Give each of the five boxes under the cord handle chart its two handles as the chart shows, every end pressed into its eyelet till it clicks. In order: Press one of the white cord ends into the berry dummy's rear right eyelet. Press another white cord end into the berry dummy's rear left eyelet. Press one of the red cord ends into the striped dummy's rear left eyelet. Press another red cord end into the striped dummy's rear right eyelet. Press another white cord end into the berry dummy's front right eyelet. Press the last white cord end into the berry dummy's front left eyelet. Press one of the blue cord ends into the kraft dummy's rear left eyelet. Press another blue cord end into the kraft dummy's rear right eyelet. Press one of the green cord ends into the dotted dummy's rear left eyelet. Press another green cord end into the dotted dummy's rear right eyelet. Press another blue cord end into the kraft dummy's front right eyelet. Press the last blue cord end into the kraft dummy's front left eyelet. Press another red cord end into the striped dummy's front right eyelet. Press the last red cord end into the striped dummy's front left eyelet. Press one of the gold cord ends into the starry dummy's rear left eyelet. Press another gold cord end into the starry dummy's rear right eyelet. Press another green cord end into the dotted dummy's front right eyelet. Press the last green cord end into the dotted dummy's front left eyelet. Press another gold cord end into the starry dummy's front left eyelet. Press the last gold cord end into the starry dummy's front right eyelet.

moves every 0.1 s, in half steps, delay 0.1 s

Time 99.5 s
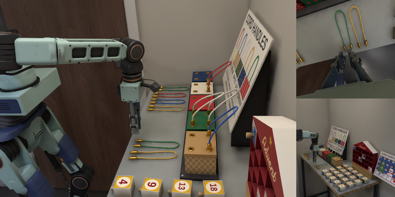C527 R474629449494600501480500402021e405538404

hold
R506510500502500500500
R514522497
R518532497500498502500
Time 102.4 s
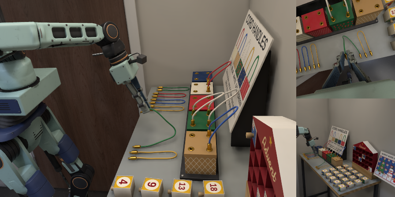C527 R486610460542590491481500402010e398528403

R555472583491500452500e564508527
R567482582491500450500e582530532
R576488572491500452500
R589492555493500452500
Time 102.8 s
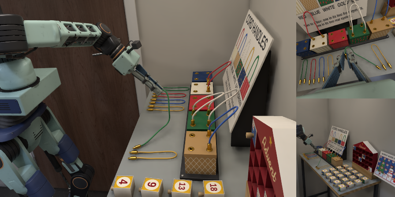C527 R500605476571569485480500402010e414532410

R598498537493500450500
R603502518491500450500
R606506504489502451500
R608508496489502453500
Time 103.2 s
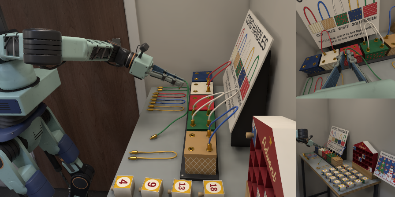C527 R522605482590538482480500402010e429546419

R602514494491500454500
R576528494492500462500
R550540495492500470500
R526540497495500482500
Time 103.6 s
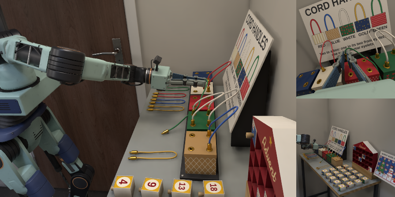C527 R539609482598510480480500402010e436561426

R510534495
R502524494
R500514494
R500508496
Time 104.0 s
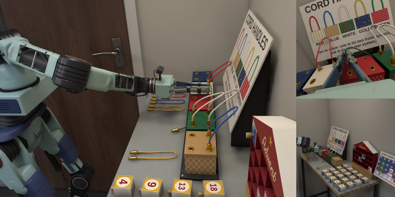C527 R540615481598507481481500402010e436565428

hold
hold
hold
hold
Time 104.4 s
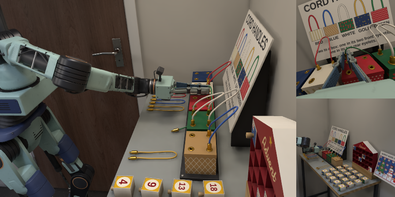C527 R540615481598507480480500402010e436566428

hold
R502502500
R502506502
R502512502
R500514500
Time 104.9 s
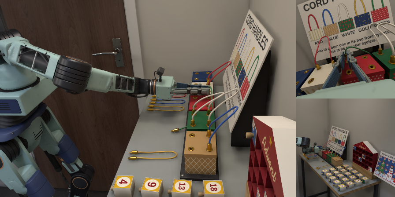C527 R541616481598508480480500402010e437567428

R500516500
R500518500
R500520500
R500518500
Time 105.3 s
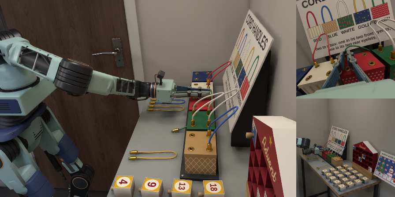C527 R541619481598506480480500402010e437569429

R500522500
R500526500
hold
R500526500
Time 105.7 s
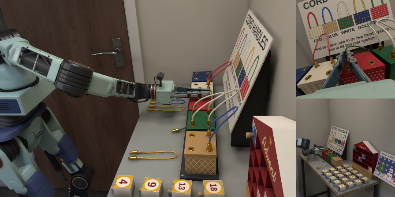C527 R541619481598504480480500402010e437570430

hold
hold
R500516500
R500506500
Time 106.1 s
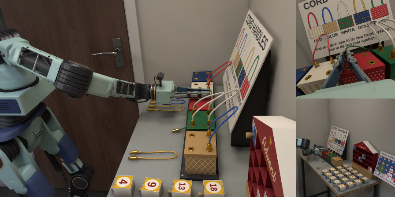C527 R541619481598505480480500402010e437570430

R500500500
R500496500
hold
hold
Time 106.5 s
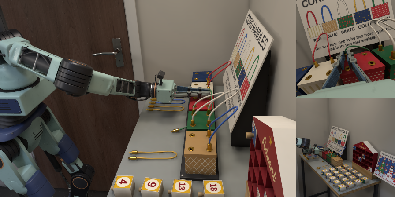C527 R541619481598508480480500402010e437568429

R498500500
R498502500500500498510
hold
hold
hold
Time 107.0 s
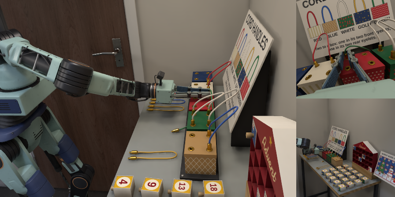C527 R540619481598507480480500402020e437569429

hold
hold
R484498503502500504500
R466492506503500510500
R454486507503502524500
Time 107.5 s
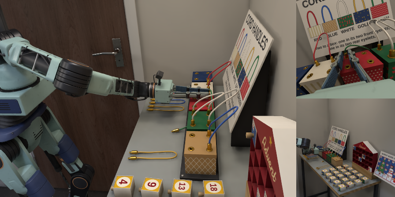C527 R537619482598510481480500402021e436567427

R452486507504504540500
R449484511505502548500
R446484509503502552500
R446488499501502554500
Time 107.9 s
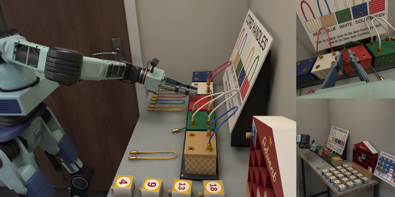C527 R526616484588542479479497402021e433553423

R447494485499500556500
R456502470499496556500
R466506458501494556500e467442478
R473512453503492554500e469460480
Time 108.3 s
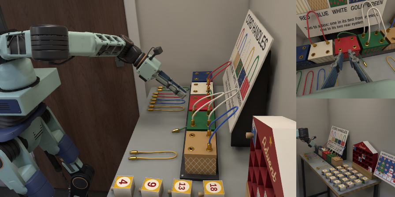C527 R516616478565573481484489402021e428538419

R477514449505490554500e475474483
R481518451507488552500
R484524455511486551500
R484532459511486551500
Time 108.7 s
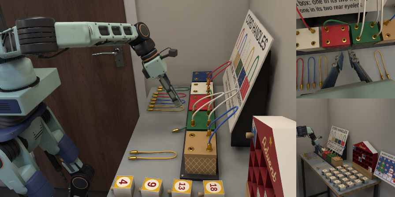C527 R512620467533594490497490401021e424535417

R486536461511488549500e529538516
R488534469510490543500
R491530478508492536500
R493520486503496526500
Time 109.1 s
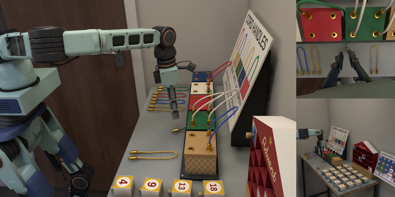C527 R509626460502600499506499400021e431543421

R497514490499498516500
R498508492498498508500
R498506496500498504500
R500502498500500502500
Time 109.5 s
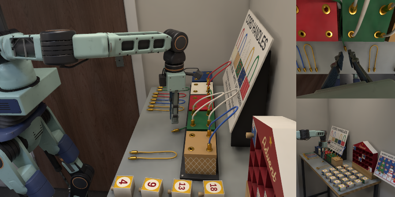C527 R508629459493600500508500400021e434545424

hold
R500500500
hold
hold
R506510502
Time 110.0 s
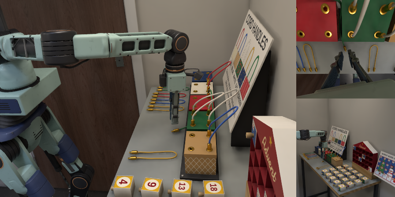C527 R508629459493600500507500400021e434545424

R512522501
R516536503500498498500
R516542503500498496500
R510540501
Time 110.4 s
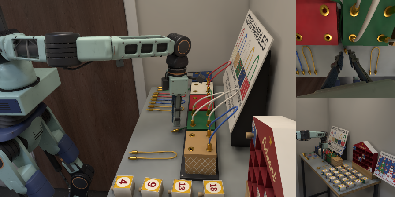C527 R511634459493600499508500400021e436549427

R506534500
R502524500
R500514500
R498506500
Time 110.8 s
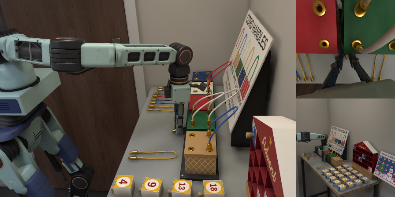C527 R512641459494600499508500400021e437552427

hold
hold
R500504500500500500490
R500504500500500500490
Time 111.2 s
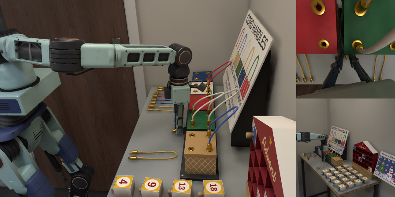C527 R512641459495600499508500400020e437551427

R498504502500500500482
hold
hold
hold
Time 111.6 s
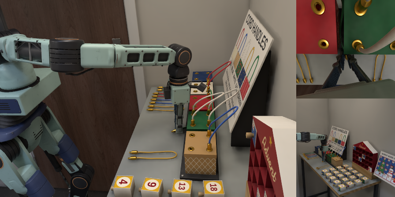C527 R512641459495600499508499400010e437551427

hold
hold
R500486502500502496500
R500466504499504488500e483482479
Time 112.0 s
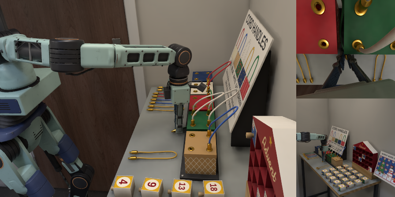C527 R512640460496600499508499400010e436551426

R502444506497508474500e464462462
R500432506494512460500e447444451
R498424508489514455500e444430457
R499424510487516453500e450436469
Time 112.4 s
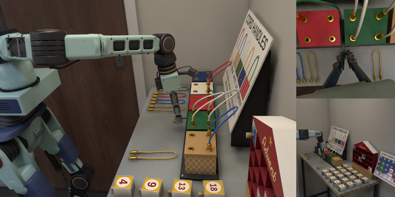C527 R512626461522597492499493400010e426539417

R501424512489518451500
R503424512489518451500
R511426511491518450500
R521428511491518448500e494480502
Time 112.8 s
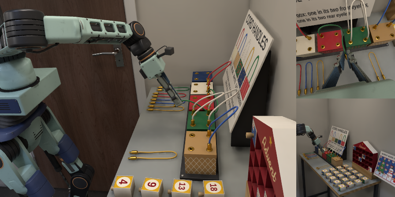C527 R513610464554581480482488402010e419528415

R534436508493516446500e506504504
R552448507495512446500e521524509
R570470502495510446500e535548512
R578492500495508444500
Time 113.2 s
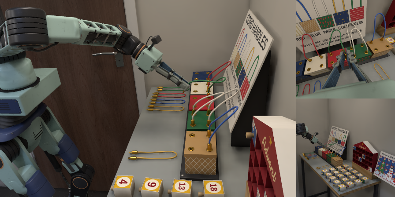C527 R523599465579554471469493405010e422532417

R578520498493504442500
R566544498489502445500
R540558498487502453500
R516560499490502464500
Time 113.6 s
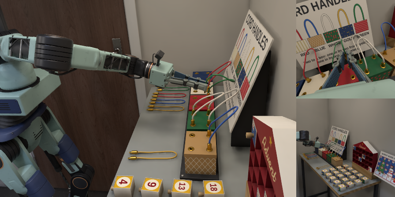C527 R537606465593517466466500406010e432553422

R502550500493502480500
R500538500496502492500
R500524498
R500514498
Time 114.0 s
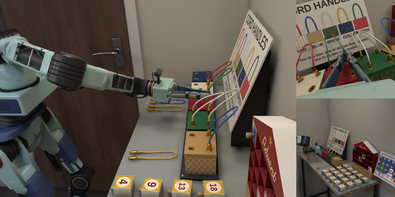C527 R537614465593507465465500406010e435562425

R500506498
hold
R500502500
hold
hold
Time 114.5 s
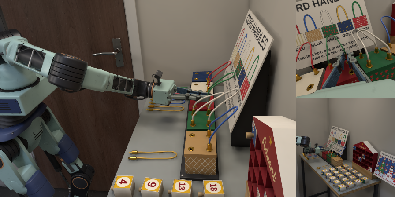C527 R537615465593507465465500406010e435563425

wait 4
R500502500
R500506500
R500510500
R500514500
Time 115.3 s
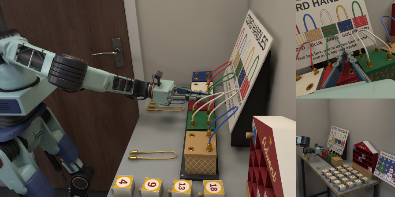C527 R537616465593507465465499406010e435564425

R500516500
R500514500
R500512500
R500512500
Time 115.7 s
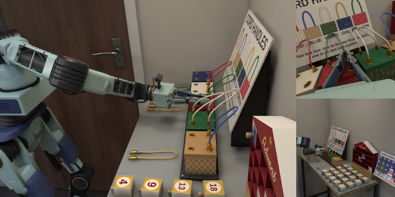C527 R537618465593507465465500406010e435566426

hold
hold
R498514500
R498518500
